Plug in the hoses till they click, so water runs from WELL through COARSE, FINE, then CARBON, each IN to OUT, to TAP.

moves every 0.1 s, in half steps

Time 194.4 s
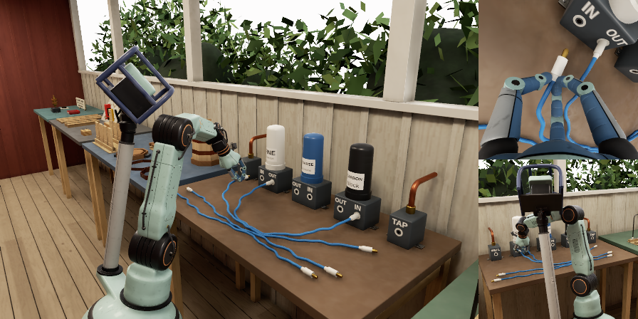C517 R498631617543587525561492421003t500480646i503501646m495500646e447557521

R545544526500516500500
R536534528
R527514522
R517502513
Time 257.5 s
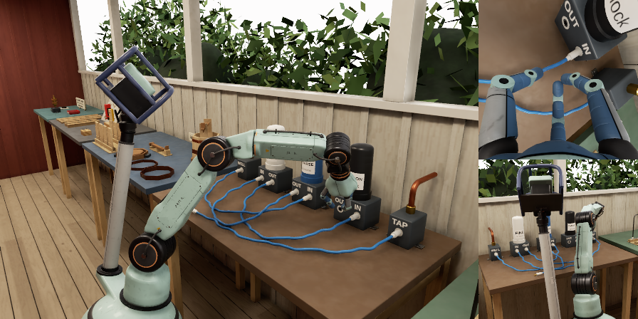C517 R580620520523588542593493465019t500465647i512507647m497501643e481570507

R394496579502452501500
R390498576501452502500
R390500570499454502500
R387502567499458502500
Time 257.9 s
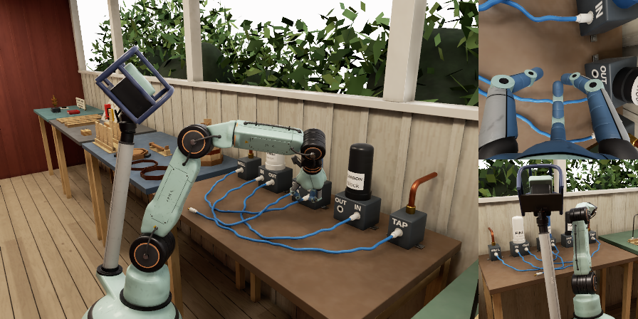C517 R555620536508587548600492498019t500465647i512507647m497501643e466562513

R384504562499464502500
R381508559499468502500
R378510554499470502500
R377512550499470502500
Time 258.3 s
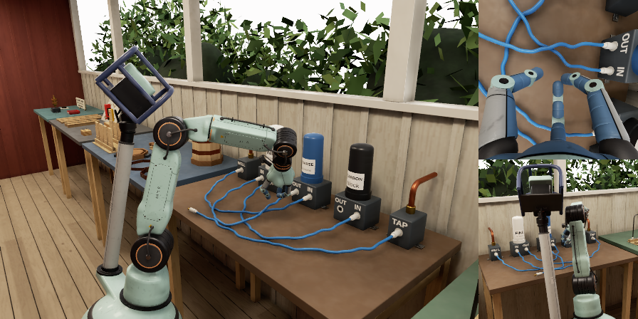C517 R532621547498588548598492519019t500465647i512507647m497501643e447556516

R380512546499470502500
R376514543499470502500
R377516542499472502500
R376516543499472504500
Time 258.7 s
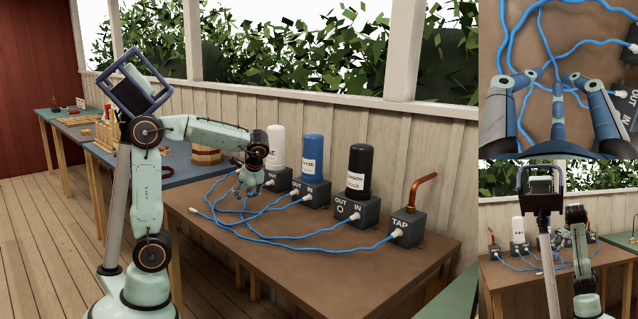C517 R502625558487588546591492541019t500465647i512507647m497501643e428553513

R376514543499470502500
R378514544499470502500
R383516543499472502500
R387520542499474502500
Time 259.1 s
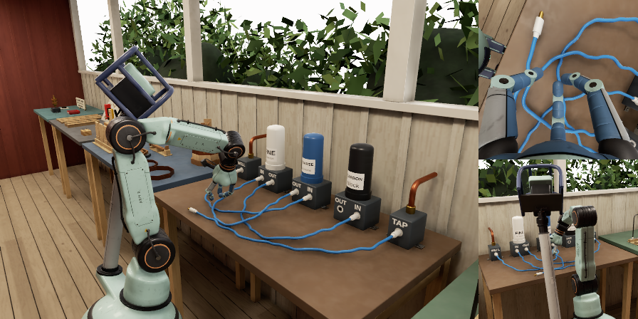C517 R475628567477588542580493559019t500465647i512507647m497501643e416553501

R401524536499476502500
R417528530499478502500
R439526525502484501500
R458522518502490501500
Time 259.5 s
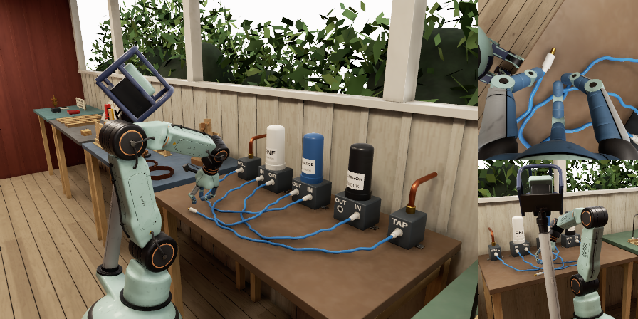C517 R459634572471588538571493570019t500465647i512507647m497501643e418554490

R477512510500494500500
R488506507499496502500
R495502503
hold
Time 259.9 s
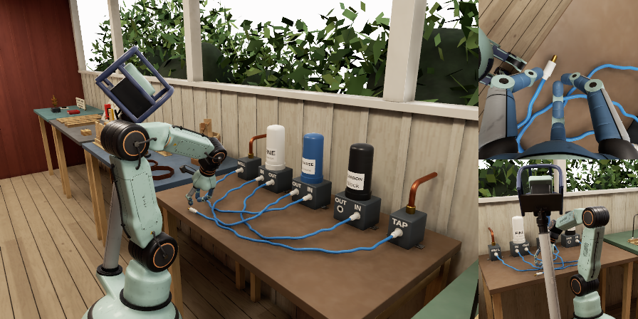C517 R456636573470588537569494572019t500465647i512507647m497501643e420554488

hold
hold
R502514499
R505530495501502498500
R503538495
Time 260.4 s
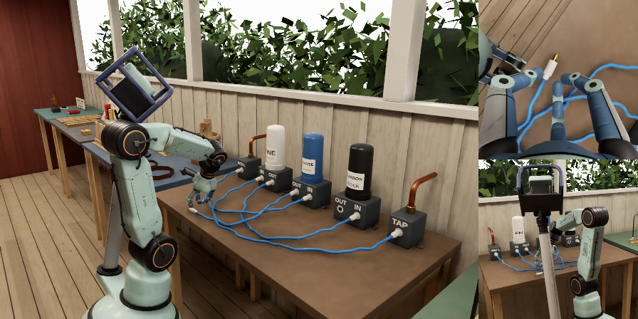C517 R457639573470588538570493571019t500465647i512507647m497501643e420554489

R503540497
R502534499
R500526500
R498514499
